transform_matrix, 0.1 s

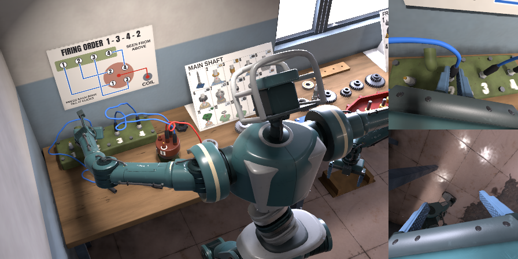R 137 -431 695, 0 0 -100, -70 -71 0, 110. L 650 485 866, 74 -17 -65, -26 -97 -3, 16. Base. Camera -785 543 2211, 67 -24 -70, -37 -93 -3
right matrix: 0.714 -0.700 -0.002 0.137 -0.700 -0.714 0.000 -0.431 -0.002 0.001 -1.000 0.695; gripper: 0.110
left matrix: 0.622 -0.255 0.740 0.650 -0.191 -0.966 -0.173 0.485 0.759 -0.034 -0.650 0.866; gripper: 0.016
base: 0.000 0.000 0.000

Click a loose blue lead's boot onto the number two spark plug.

left matrix: 0.621 -0.256 0.741 0.651 -0.191 -0.966 -0.173 0.485 0.760 -0.034 -0.649 0.859; gripper: 0.000
